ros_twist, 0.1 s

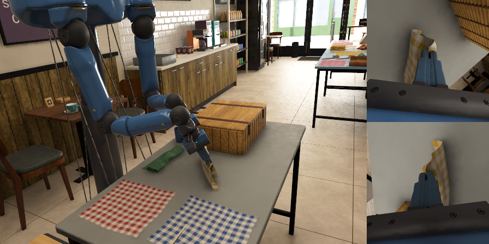R 546 -74 913, 34 27 -90, -72 -55 -44, 2. L 421 89 913, 35 26 -90, 69 58 44, 2. Base. Camera 992 -974 1451, -49 80 -34, 87 49 -7

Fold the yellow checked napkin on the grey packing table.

right_twist: {linear: {x: -0.072, y: -0.047, z: -0.090}, angular: {x: 0.15, y: -0.18, z: 0.08}}
right_gripper: {position: 0.004}
left_twist: {linear: {x: -0.059, y: -0.046, z: -0.084}, angular: {x: 0.08, y: -0.14, z: 0.00}}
left_gripper: {position: 0.000}
cmd_vel: {linear: {x: 0.000, y: 0.000}, angular: {z: 0.00}}
